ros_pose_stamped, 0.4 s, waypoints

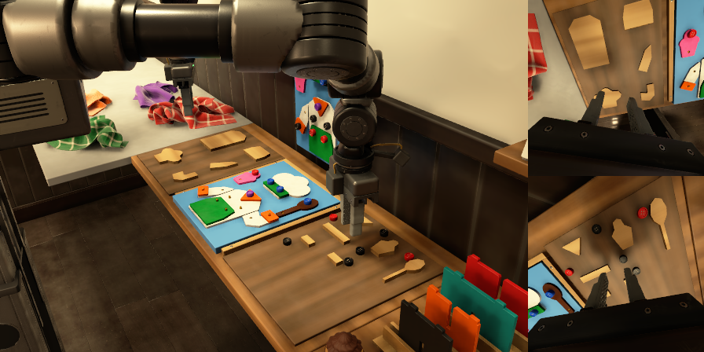R 545 -262 64, 0 1 -100, -7 -100 -1, 29. L 365 262 149, 0 0 -100, -28 -96 0, 41. Base. Camera 153 -964 607, 27 83 -48, 94 -34 -6
right_pose: {position: {x: 0.5449, y: -0.2623, z: 0.0641}, orientation: {x: -0.999, y: 0.036, z: 0.003, w: 0.004}}
right_gripper: {position: 0.0294}
left_pose: {position: {x: 0.3651, y: 0.2618, z: 0.1489}, orientation: {x: -0.990, y: 0.143, z: 0.001, w: 0.001}}
left_gripper: {position: 0.0406}
base: {forward: 0.0000, left: 0.0000, turn_left: 0.000}

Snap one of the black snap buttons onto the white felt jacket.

right_pose: {position: {x: 0.5548, y: -0.2817, z: 0.0507}, orientation: {x: -1.000, y: 0.023, z: 0.002, w: 0.003}}
left_pose: {position: {x: 0.3650, y: 0.2622, z: 0.1487}, orientation: {x: -0.990, y: 0.143, z: 0.001, w: 0.001}}
base: {forward: -0.0001, left: 0.0000, turn_left: 0.000}
